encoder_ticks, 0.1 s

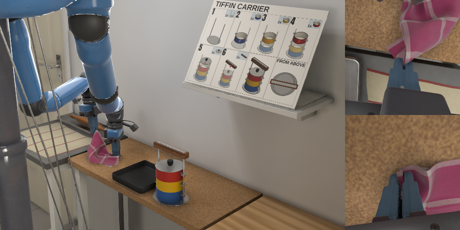R joints -43 35 35 0 -70 -82, 464 141 14, 0 0 -100, -82 -58 0, 8. L joints 13 4 95 8 -101 -104, 452 268 92, -1 -14 -99, -100 5 0, 2. Torso joints 772. Base. Camera -792 -1335 876, 69 64 -34, 68 -74 0
1560,2449,2441,2046,1253,1110,8,2192,2097,3130,2138,895,862,2,772,0,0,2048

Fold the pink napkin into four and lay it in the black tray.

1561,2428,2496,2046,1218,1112,5,2189,2097,3138,2134,888,866,0,772,0,0,2048
